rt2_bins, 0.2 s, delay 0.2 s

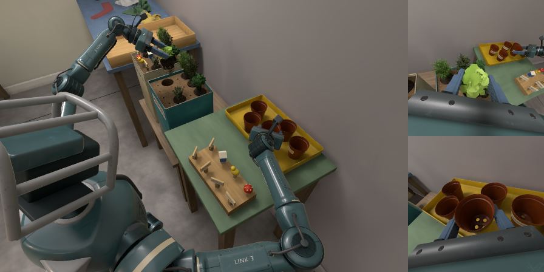R 666 -159 95, 83 24 -50, 26 -96 -3, 67. L 631 347 276, 55 -62 -56, -74 -67 1, 52. Base. Camera 61 -384 770, 48 46 -75, 65 -76 -5

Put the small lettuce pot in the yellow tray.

0 128 128 128 128 128 128 113 135 143 103 127 128 135 144 128 128 128
